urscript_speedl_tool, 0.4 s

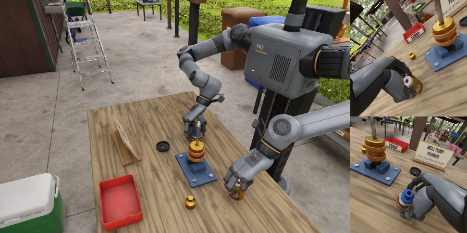R 91 607 714, 16 94 -30, -94 5 -34, 31, tips 13 13 123, 26 77 125, 6 44 67, -13 41 58. L 199 560 427, 1 100 1, 88 -1 47, 38, tips 16 -20 123, 26 -75 125, 6 -74 124, -14 -42 56. Base. Camera 625, 0 58 82, 100 -1 0

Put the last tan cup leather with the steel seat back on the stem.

speedl(in_tool([0.087, 0.005, -0.158, 0.00, 0.00, 0.03]), a=5) # right
rq_move(211) # right
set_thumb([0.003, 0.001, 0.000]) # right
set_index([0.000, 0.000, 0.000]) # right
set_middle([0.000, 0.000, -0.006]) # right
set_ring([0.000, 0.003, -0.004]) # right
speedl(in_tool([0.000, 0.000, 0.000, 0.00, 0.00, 0.00]), a=5) # left
rq_move(194) # left
set_thumb([0.001, 0.004, 0.002]) # left
set_index([0.000, 0.000, 0.000]) # left
set_middle([0.000, 0.000, 0.000]) # left
set_ring([0.000, 0.000, 0.000]) # left
set_base([0.000, 0.000, 0.000])
